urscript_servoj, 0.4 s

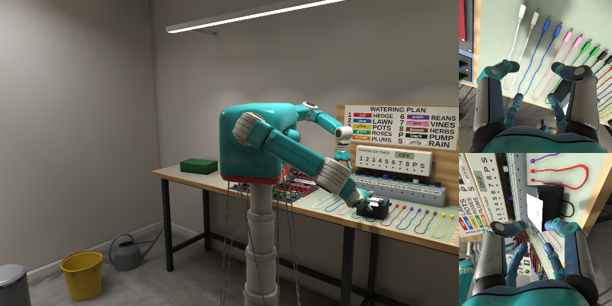R joints 64 21 -95 84 -62 -9 -3, 432 123 960, 24 90 -36, -75 -6 -66, 44, tips 0 -29 123, 29 0 123, 0 29 123, -29 0 123. L joints 36 89 -55 125 -100 71 96, 324 403 1001, 0 -1 -100, 65 76 -1, 68, tips 0 41 123, 41 0 124, 0 -41 123, -41 0 123. Torso joints 585. Base. Camera 385 -1356 1454, -36 91 -20, 93 36 -2
servoj([1.1120, 0.3748, -1.6634, 1.4590, -1.0880, -0.1498, -0.0505]) # right
rq_move(167) # right
set_thumb([0.000, -0.029, 0.123]) # right
set_index([0.029, 0.000, 0.123]) # right
set_middle([0.000, 0.029, 0.123]) # right
set_ring([-0.029, 0.000, 0.123]) # right
servoj([0.6352, 1.5589, -0.9592, 2.1827, -1.7373, 1.2465, 1.6699]) # left
rq_move(117) # left
set_thumb([0.000, 0.041, 0.123]) # left
set_index([0.041, 0.000, 0.124]) # left
set_middle([0.000, -0.041, 0.123]) # left
set_ring([-0.041, 0.000, 0.123]) # left
set_torso([0.585])
set_base([0.000, 0.000, 0.0000])

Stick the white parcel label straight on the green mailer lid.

servoj([0.8854, 0.2575, -1.3861, 1.2692, -1.3012, 0.0852, -0.1328]) # right
servoj([0.6357, 1.5578, -0.9593, 2.1808, -1.7367, 1.2471, 1.6686]) # left
set_ring([-0.041, 0.000, 0.124]) # left
set_base([0.000, 0.000, -0.0002])
